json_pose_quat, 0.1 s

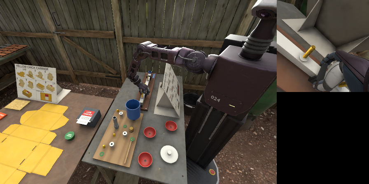R 16 -530 58, 1 0 -100, -48 88 0, 48, tips 12 8 104, 20 69 106, 4 69 105, -9 36 47, -18 35 43. Base. Camera 622 4 758, -54 -54 -65, -69 73 -3
{"arm": {"position": [0.016, -0.530, 0.058], "rotation": [0.004, -0.245, 0.969, -0.001], "gripper": 0.048, "thumb": [0.012, 0.008, 0.104], "index": [0.020, 0.069, 0.106], "middle": [0.004, 0.069, 0.105], "ring": [-0.009, 0.036, 0.047], "little": [-0.018, 0.035, 0.043]}, "base": [0.000, 0.000, 0.000]}

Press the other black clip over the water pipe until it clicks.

{"arm": {"position": [0.016, -0.531, 0.058], "rotation": [0.004, -0.246, 0.969, -0.002], "gripper": 0.054, "thumb": [0.012, 0.004, 0.104], "index": [0.020, 0.073, 0.106], "middle": [0.004, 0.073, 0.105], "ring": [-0.009, 0.035, 0.047], "little": [-0.018, 0.034, 0.044]}}
